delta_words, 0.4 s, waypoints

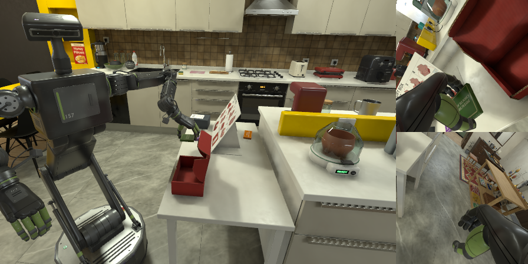R -443 508 425, 0 100 0, 89 0 -46, 33, tips 15 23 124, 21 71 125, 4 71 125, -12 72 121, -27 74 109. L -43 512 1012, 3 97 26, -99 0 10, 71, tips 16 -2 125, 21 -87 125, 4 -88 126, -13 -82 121, -28 -90 109. Base. Camera 1394, 1 43 90, 100 -2 0

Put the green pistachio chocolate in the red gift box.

R right 0 open 1t500500500i500499500l499500500 L left 41 down 16 near 72 ccw 1 close 15t500489500i500509500m500502500r500499500l500500500
